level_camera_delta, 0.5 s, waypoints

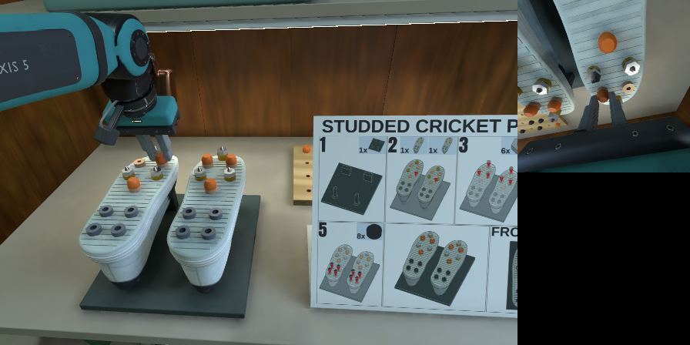R -203 312 549, 3 95 31, -100 0 8, 19. Base. Camera 478, -3 55 83, 100 5 0

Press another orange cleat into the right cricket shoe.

R500512500500500500489 B500500500
